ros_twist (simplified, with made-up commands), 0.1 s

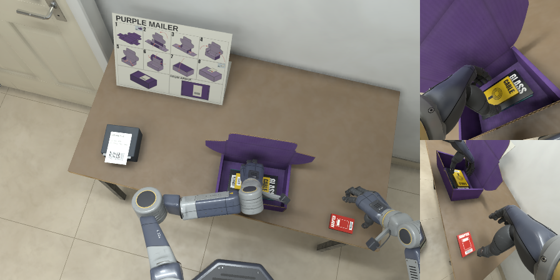R 406 -314 939, -1 7 -100, 82 58 3, 87, tips 15 -4 124, 21 96 127, 4 100 125, -13 97 122, -27 94 107. L 488 4 856, -3 0 -100, -100 6 3, 69, tips 15 -5 125, 21 -88 125, 4 -88 125, -12 -89 122, -28 -91 109. Base. Camera 149 109 2279, 31 4 -95, 11 -99 -1

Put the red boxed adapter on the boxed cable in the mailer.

right_twist: {linear: {x: 0.004, y: 0.029, z: -0.043}, angular: {x: -0.19, y: 0.36, z: -0.51}}
right_gripper: {position: 0.081}
right_thumb: {thumb_x: 0.000, thumb_y: 0.000, thumb_z: 0.000}
right_index: {index_x: 0.000, index_y: 0.000, index_z: 0.000}
right_middle: {middle_x: 0.000, middle_y: -0.016, middle_z: 0.000}
right_ring: {ring_x: 0.000, ring_y: -0.019, ring_z: 0.000}
right_little: {little_x: 0.000, little_y: 0.000, little_z: 0.000}
left_twist: {linear: {x: -0.036, y: 0.100, z: 0.094}, angular: {x: -0.04, y: -0.04, z: -0.17}}
left_gripper: {position: 0.069}
left_thumb: {thumb_x: 0.000, thumb_y: 0.000, thumb_z: 0.000}
left_index: {index_x: 0.000, index_y: 0.000, index_z: 0.000}
left_middle: {middle_x: 0.000, middle_y: 0.000, middle_z: 0.000}
left_ring: {ring_x: 0.000, ring_y: 0.000, ring_z: 0.000}
left_little: {little_x: 0.000, little_y: 0.000, little_z: 0.000}
cmd_vel: {linear: {x: 0.000, y: 0.000}, angular: {z: 0.00}}
